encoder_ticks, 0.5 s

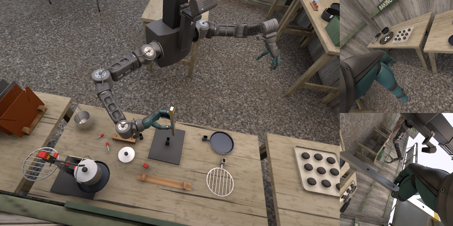R joints 59 90 -57 83 6 74 7, 531 -451 340, 86 52 2, -51 84 15, 15, tips 15 32 124, 21 61 125, 4 61 124, -13 60 121. L joints 81 59 -46 104 69 -97 35, 556 325 328, 0 0 -100, -100 0 0, 96, tips 15 12 123, 21 -106 124, 4 -106 125, -13 -107 122. Torso joints 150. Base. Camera 800 -751 1063, -38 39 -84, 64 77 7
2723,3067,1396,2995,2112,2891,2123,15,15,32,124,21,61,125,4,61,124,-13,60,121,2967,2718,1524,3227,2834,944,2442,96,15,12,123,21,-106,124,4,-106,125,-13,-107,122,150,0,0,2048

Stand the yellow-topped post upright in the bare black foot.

2688,3085,1374,3024,2061,2966,2028,0,14,54,115,20,48,120,5,55,122,-12,57,120,2967,2718,1523,3227,2834,944,2442,96,15,12,123,21,-106,124,4,-106,125,-13,-107,122,150,0,0,2048
